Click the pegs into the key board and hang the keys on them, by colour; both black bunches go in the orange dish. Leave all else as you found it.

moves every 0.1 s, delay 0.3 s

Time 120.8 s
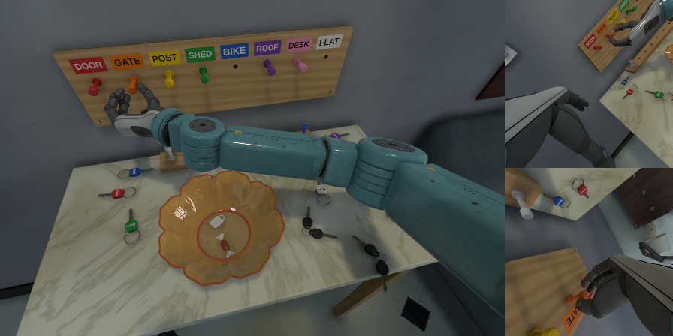C549 R445566356464480591409527470023t515528624i524566625m507566626e555570309 L389565293500600499508499400096t515512623i521394624m504394625e373535201 E487549

R489500495486509496500
R493500500491506498500
R496499505
R500500509
R501499510
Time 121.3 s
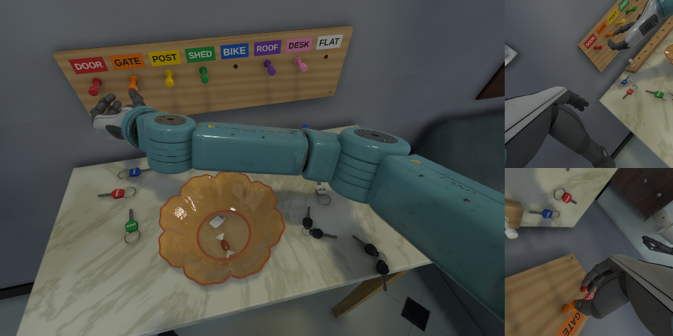C549 R441567353477500597406527478025t515527624i524567625m507566626e545565310 L389565293500600499508500400096t515512623i521394624m504394625e373535201 E487549

R501499512
R500499514
R500500513t498499500
Rt498498501
hold
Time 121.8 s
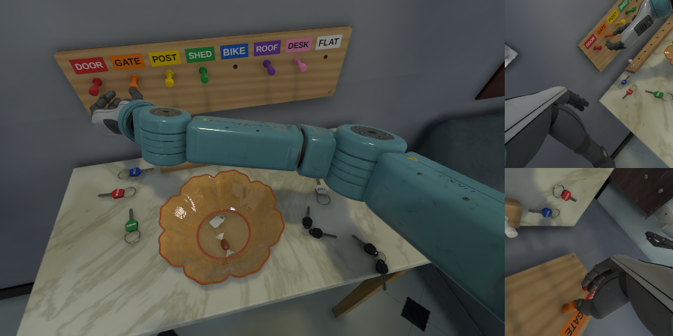C549 R440566356477500597406527478024t516528624i524567625m507566626e544564310 L389565293500600500508500400096t515512623i521394624m504394625e373535201 E487549

hold
R501501504t498496501
R501501498499500500500
R504503492496501501500t498495501
R507505488491503503500t499496501
R508508491487505505500t501500500e502506498
